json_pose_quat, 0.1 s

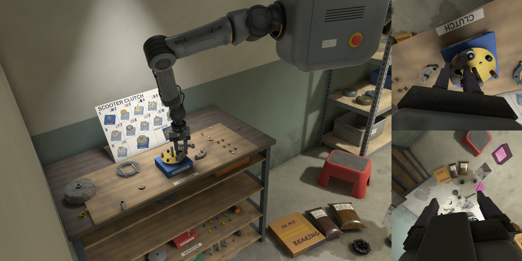R 453 -486 361, 0 0 -100, 0 -100 0, 94. L 204 526 97, 0 0 -100, 17 99 0, 32. Base. Camera -985 657 899, 85 -15 -50, -21 -98 -7
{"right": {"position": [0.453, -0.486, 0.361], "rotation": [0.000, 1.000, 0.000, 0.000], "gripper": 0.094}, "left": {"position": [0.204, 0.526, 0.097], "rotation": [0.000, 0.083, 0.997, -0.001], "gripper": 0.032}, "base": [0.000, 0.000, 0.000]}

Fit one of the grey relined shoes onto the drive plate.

{"left": {"position": [0.204, 0.527, 0.094], "gripper": 0.000}}
